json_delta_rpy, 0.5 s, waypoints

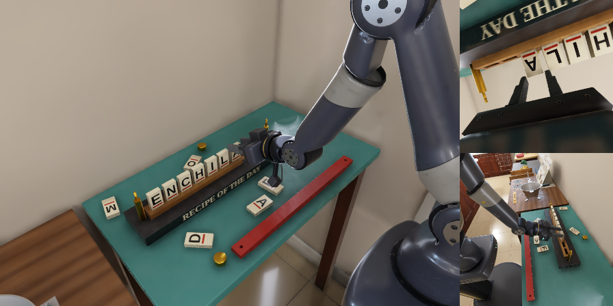R 579 37 110, 91 0 -41, 2 100 4, 38. Camera 83 506 626, 59 -52 -62, -68 -73 -3

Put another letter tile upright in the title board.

{"arm": {"position": {"x": -28.8, "y": 74.4, "z": 14.4}, "rotation": {"roll": -0.2, "pitch": 17.9, "yaw": 12.2}, "grip": 0.46}}
